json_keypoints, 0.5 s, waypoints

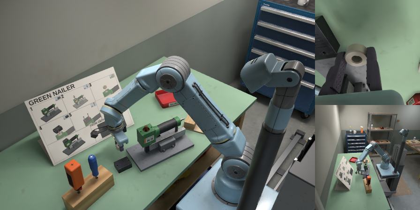R 541 179 58, -1 0 -100, 96 -28 -1, 33. Base. Camera -189 726 1016, 52 -57 -64, -74 -67 0
{"arm": {"points": [542.7, 179.0, 177.6, 515.6, 186.3, 57.9, 566.8, 171.3, 57.3]}, "base": [0.0, 0.0, 0.000]}

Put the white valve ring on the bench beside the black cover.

{"arm": {"points": [548.1, 179.3, 133.1, 522.9, 186.4, 13.3, 571.3, 172.3, 12.9]}, "base": [0.0, -0.4, 0.000]}
